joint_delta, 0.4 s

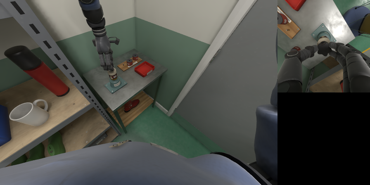R joints 134 -7 -115 104 -50 35 16, 583 251 1020, 0 -1 -100, -99 -12 0, 32, tips 0 -28 176, 15 24 178, -15 28 178. Torso joints 592. Base. Camera 129 7 1397, 57 8 -82, 13 -99 0

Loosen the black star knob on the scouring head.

R553475445508602525049486t500529488i500481493m500478492 B500500500
